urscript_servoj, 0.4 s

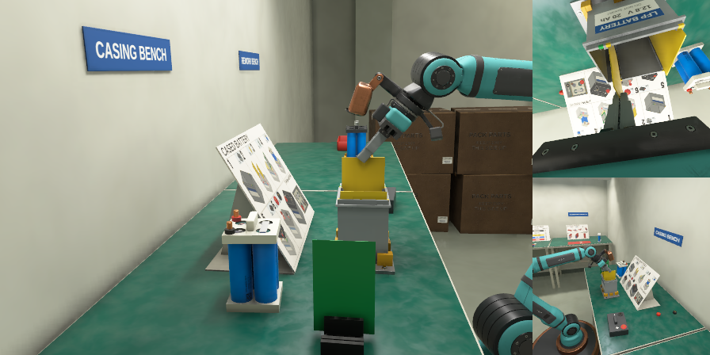R joints -15 -39 122 -9 57 14, 401 61 217, 64 4 -76, -6 100 0, 1. Camera 350 1092 403, 25 -94 -22, -97 -25 -4
servoj([-0.2601, -0.6746, 2.1351, -0.1526, 0.9947, 0.2378])
rq_move(254)

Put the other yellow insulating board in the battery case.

servoj([-0.2621, -0.6878, 2.2268, -0.1617, 0.9196, 0.2552])
